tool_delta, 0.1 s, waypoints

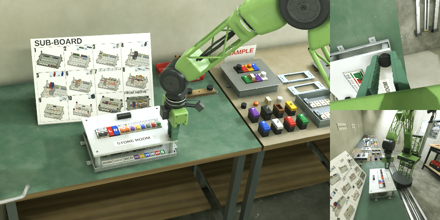R 82 1088 1261, 0 100 0, 33 0 -95, 22. Base. Camera 1165, 3 61 79, 100 -5 0

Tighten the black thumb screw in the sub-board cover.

R499501498500500522487 B500500500
